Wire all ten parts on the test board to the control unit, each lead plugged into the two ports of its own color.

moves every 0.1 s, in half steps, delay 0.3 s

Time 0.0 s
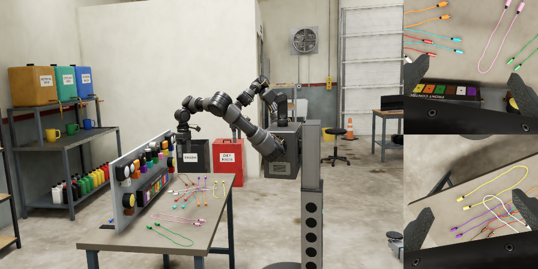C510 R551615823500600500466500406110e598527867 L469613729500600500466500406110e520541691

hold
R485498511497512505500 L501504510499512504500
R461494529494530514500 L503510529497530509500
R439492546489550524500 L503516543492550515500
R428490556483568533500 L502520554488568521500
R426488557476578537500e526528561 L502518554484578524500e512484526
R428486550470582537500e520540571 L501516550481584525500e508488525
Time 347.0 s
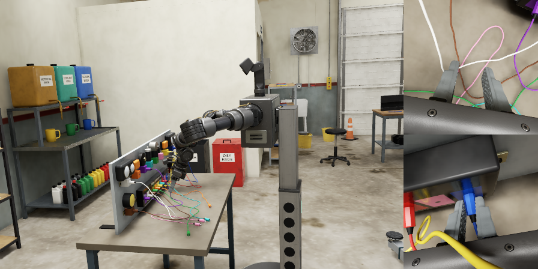C510 R432676837439578512520500598015e511582864 L449654701458591502506500600033e487566644

R500500500
hold
R510488497 L506506492501492502500
R530466495 L516518476501478502500
R556444493e506450538 L524528463499464504500
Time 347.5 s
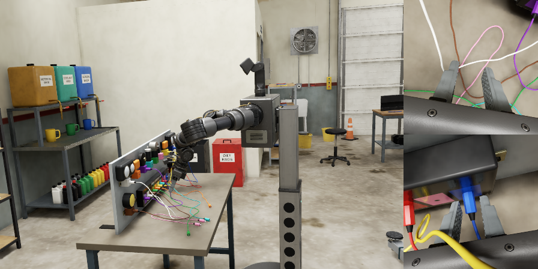C510 R433675837439578512520500598027e511582864 L450654701458591502506500600033e487566644

R583432491e511440547 L527530460500454506500
R606432490498502486506e510434545 L527530460498448507500
R623440491492502461500e510432532 L524526463498448507500
R633446496488504443500 L523526466497448505500e458504553
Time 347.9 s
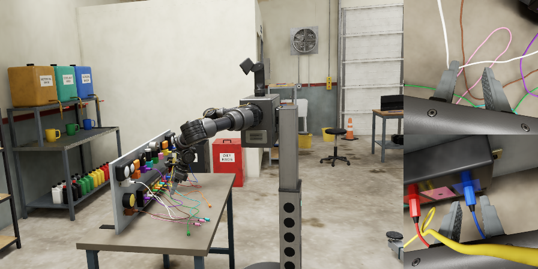C510 R438670836439578512520500598027e512577868 L452657698457590497493500600033e487567644

R636450505488506441500 L521524466497448505500e451490566
R634456525491508451500 L519522467495446506500e444484576
R626464553492508463500 L523522467495442506500e447486586
R606474584495508478500 L528524464493436504500e455498583
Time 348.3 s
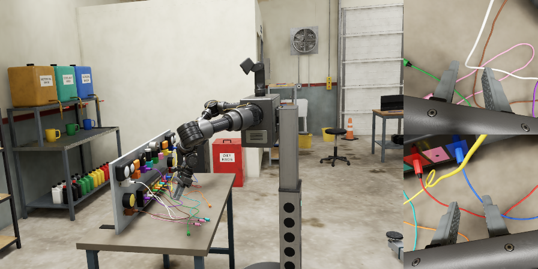C510 R461657834456589509521501598033e514564876 L457663690457588481459500591033e481570651

R584486608498508494500 L533528458491426505500e459502584
R565494620504508511500 L536534453491420505500e472512563
R554500624508506525500 L537538451491416505500
R549504615510506531500 L539544450490420503500
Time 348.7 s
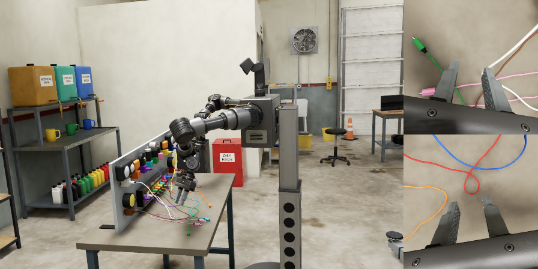C510 R483650840479598506525500597033e522555888 L461667684463586466432499573033e472568666

R548512600512504532500 L537546451492426500500
R543516577511504528500 L530544457494444500500
R536520554507502523500 L518538463496464499500
R524516530504502513500 L509528476498482501500
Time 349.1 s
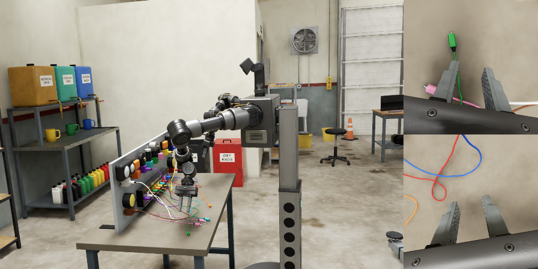C510 R496649866467594510530500595033e543556908 L468675673488582444402500521033e468572675

R512510513502500506500 L503514489
L501504497500498500500
hold
L498500501
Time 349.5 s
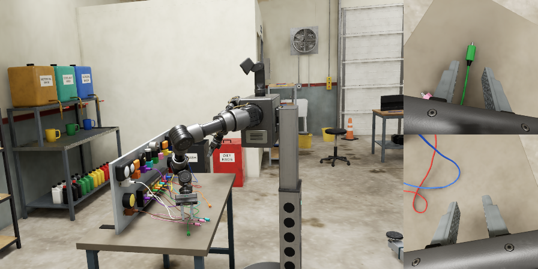C510 R504653878453587516532500595033e560564918 L473682666505580440400500492033e470579673

hold
L499502498500500500494
L502520485
L501538470
